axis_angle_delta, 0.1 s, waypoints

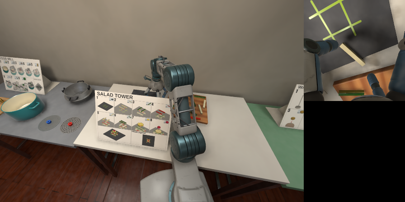R 662 47 63, 0 0 -100, 5 -100 0, 96, tips 0 -58 158, 124 0 138, 0 57 157, -124 0 138. Base. Camera 21 154 670, 70 -8 -71, -12 -99 0

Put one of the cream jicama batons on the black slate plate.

position: 0.0 0.0 -2.0; rotation: -0.25 0.12 -0.96 0.4; gripper: 9.6; thumb: 0.0 0.0 0.0; index: 0.0 0.0 0.0; middle: 0.0 0.1 0.0; ring: 0.0 0.0 0.0
base: 0.0 0.0 0.0
